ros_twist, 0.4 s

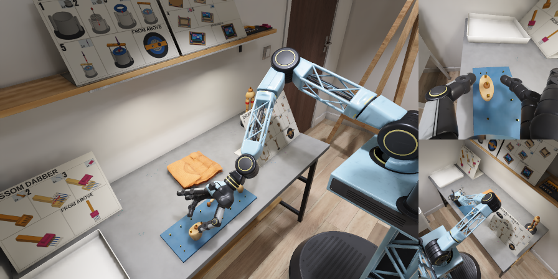R 444 627 116, 12 83 -54, 99 -9 7, 53, tips 0 -39 176, 30 125 157, 0 37 178, -30 125 157. Base. Camera -63 919 880, 66 -49 -57, -63 -78 -6

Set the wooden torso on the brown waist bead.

twist: {linear: {x: 0.000, y: -0.001, z: -0.031}, angular: {x: 0.00, y: 0.00, z: 0.00}}
gripper: {position: 0.053}
thumb: {thumb_x: 0.000, thumb_y: 0.000, thumb_z: 0.000}
index: {index_x: 0.000, index_y: 0.000, index_z: 0.000}
middle: {middle_x: 0.000, middle_y: 0.000, middle_z: 0.000}
ring: {ring_x: 0.000, ring_y: 0.000, ring_z: 0.000}
cmd_vel: {linear: {x: 0.000, y: 0.000}, angular: {z: 0.000}}
